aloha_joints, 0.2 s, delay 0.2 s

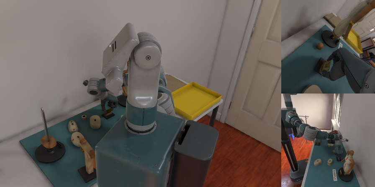R joints 67 68 -88 80 56 -90 126, 472 -525 53, 0 5 -100, -32 -95 -5, 21, tips 15 22 124, 15 72 125, 6 45 63, -11 43 56, -22 42 51. Torso joints 726. Base. Camera -131 436 891, 33 -78 -54, -90 -42 5
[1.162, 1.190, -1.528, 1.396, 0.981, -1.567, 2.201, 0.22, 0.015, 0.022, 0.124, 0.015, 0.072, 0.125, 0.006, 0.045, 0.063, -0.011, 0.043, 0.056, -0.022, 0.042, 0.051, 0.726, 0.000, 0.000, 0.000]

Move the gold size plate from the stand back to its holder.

[1.183, 1.094, -1.539, 1.245, 1.004, -1.662, 2.088, 0.06, 0.016, 0.037, 0.121, 0.017, 0.058, 0.123, 0.006, 0.045, 0.063, -0.011, 0.043, 0.055, -0.022, 0.042, 0.051, 0.726, 0.000, 0.000, 0.000]
